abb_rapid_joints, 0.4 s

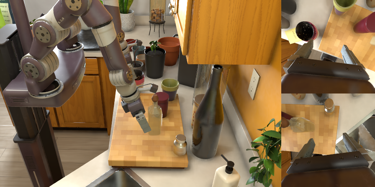R joints 15 29 6 127 96 10 57, 439 -249 240, 34 9 -94, 24 -97 0, 94. L joints -17 33 -5 146 61 -17 146, 370 150 231, 30 17 -94, 20 -97 -11, 94. Torso joints 941. Camera 457 -1029 898, -3 83 -56, 100 3 -1
T_ROB_R: MoveAbsJ [14.6,29.2,6.3,127.2,95.8,9.8,57.3], vmax, fine, tool0;
T_ROB_R: g_MoveTo 93.8;
T_ROB_L: MoveAbsJ [-17.4,33.2,-5.5,146.4,60.9,-16.5,146.3], vmax, fine, tool0;
T_ROB_L: g_MoveTo 93.9;
Set_torso [941.0];

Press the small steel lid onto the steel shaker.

Stop;
